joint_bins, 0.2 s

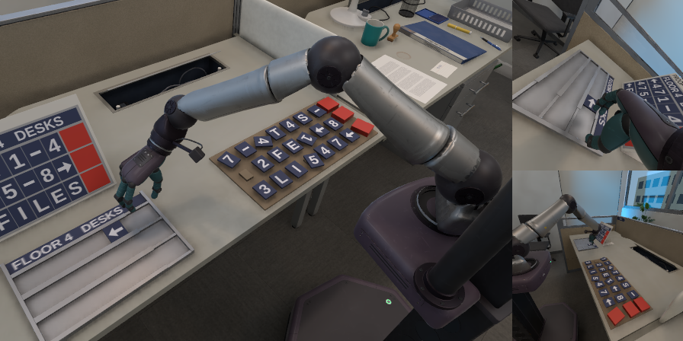R joints -42 63 3 60 50 45 -92, 455 547 68, -2 9 -100, -21 97 9, 48, tips 15 15 124, 24 79 126, 6 78 125, -10 41 65, -22 40 59. Torso joints 629. Base. Camera -141 657 794, 56 -41 -72, -49 -86 10

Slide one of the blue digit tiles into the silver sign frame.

141 117 127 148 128 130 113 129 128 128 128 128 128 128 128 128 128 128 127 129 128 128 129 127 128 128 128
